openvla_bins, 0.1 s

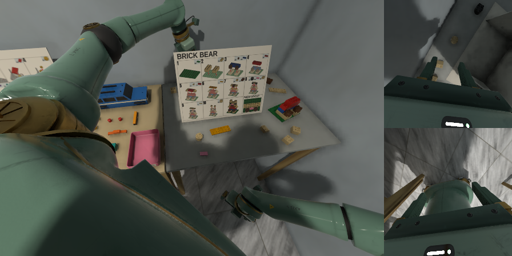R 190 356 578, 0 58 81, 76 53 -37, 110. L -2 -336 647, 31 40 86, 48 72 -51, 51. Base. Head 40 54. Camera 1264, 0 -58 -81

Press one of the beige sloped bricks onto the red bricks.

128 128 128 128 128 128 255 123 137 142 128 128 128 119 128 128 128 128 128
